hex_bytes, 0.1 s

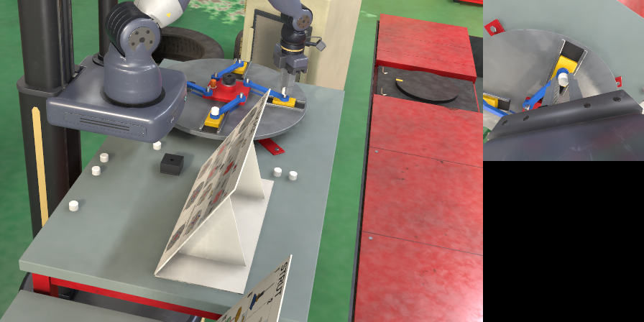R 216 907 1744, 0 100 1, 48 1 -88, 20. Base. Camera 1011, 5 56 83, 100 -9 0

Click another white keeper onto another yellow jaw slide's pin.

7FF7FF820800800800FFF800800800
